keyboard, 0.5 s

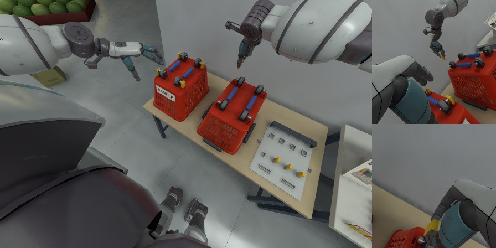R 300 420 623, 0 100 1, 62 -1 79, 9, tips 21 38 153, 23 79 154, 9 55 79. L -179 393 517, 40 91 14, -85 42 -32, 119, tips 21 14 152, 30 -130 154, 6 -130 154. Base. Camera 809, 0 87 49, 100 0 0

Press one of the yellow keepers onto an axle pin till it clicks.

R> a6 f66 w11 x9
